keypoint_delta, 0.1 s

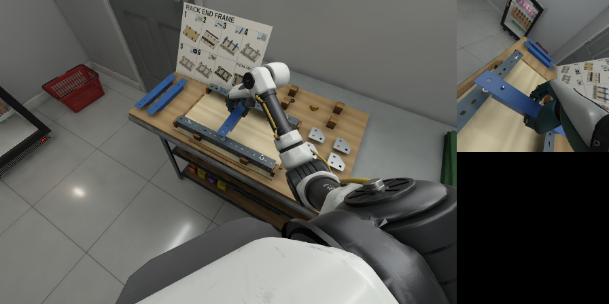R 38 588 553, 2 100 2, -85 1 53, 30, tips 15 25 124, 24 69 125, 6 70 125, -10 43 56, -22 41 51. Base. Head -26 57. Camera 709, 0 84 54, 100 0 0

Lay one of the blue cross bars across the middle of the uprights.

R501500499486500509512500493t505534487i498482495m499484494r500500500l501499501 B500500500
